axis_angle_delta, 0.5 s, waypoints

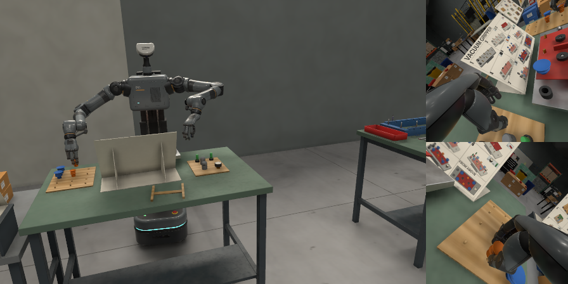R 570 -428 69, 2 0 -100, 98 19 2, 22, tips 17 27 123, 25 64 124, 6 66 125, -13 41 60. L 602 252 183, 1 0 -100, -82 58 -1, 38, tips 17 -20 124, 26 -74 125, 6 -74 125, -13 -41 66. Base. Camera 2417 167 692, -95 12 -29, 13 99 -4

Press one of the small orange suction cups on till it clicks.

right position: -2.4 10.9 4.0; rotation: -0.04 0.04 1.00 9.2; gripper: 0.6; thumb: 0.1 1.6 -0.4; index: -0.1 -0.7 -0.2; middle: 0.0 -0.9 -0.3; ring: 0.0 0.1 -0.3
left position: 0.0 0.0 0.0; rotation: -0.94 0.35 0.02 0.4; gripper: 3.8; thumb: 0.0 0.0 0.0; index: 0.0 0.0 0.0; middle: 0.0 0.0 0.0; ring: 0.0 0.0 0.0
base: 0.0 0.0 0.0
